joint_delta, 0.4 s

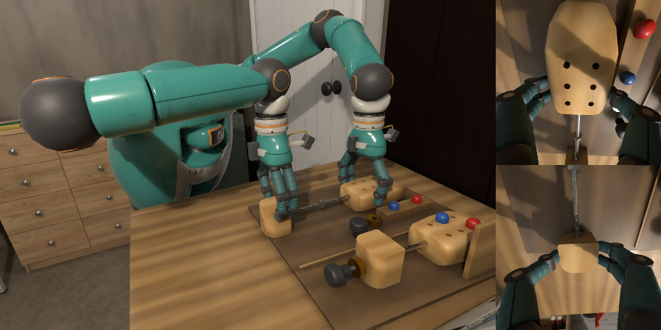R joints 115 57 -73 107 -84 92 -78, 482 -97 885, 1 -1 -100, 90 -43 2, 49, tips 0 -33 145, 12 33 146, -12 33 146. L joints 141 45 -121 82 -55 65 23, 574 97 860, -1 1 -100, 89 -45 -1, 75, tips 0 48 145, 12 -46 146, -12 -42 147. Torso joints 371. Base. Camera 789 -464 1160, -66 65 -37, 72 69 -8

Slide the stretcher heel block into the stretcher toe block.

R502493500493499500501485t500538484i500468490m500468490 L498500499500501501500485t500455488i500533494m500533493 B500500500
